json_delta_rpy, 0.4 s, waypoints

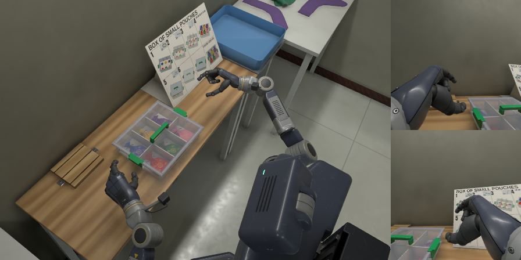R 503 -486 179, 56 69 -46, 78 -23 59, 36, tips 15 12 125, 15 82 126, 6 44 74, -10 40 66, -21 39 60. L 507 -14 179, 55 -70 -46, -78 -22 -59, 36, tips 15 -11 125, 15 -82 125, 6 -43 74, -10 -40 66, -22 -39 59. Base. Camera 99 337 1086, 28 -54 -79, -83 -55 9

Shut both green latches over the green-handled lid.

{"done": true}
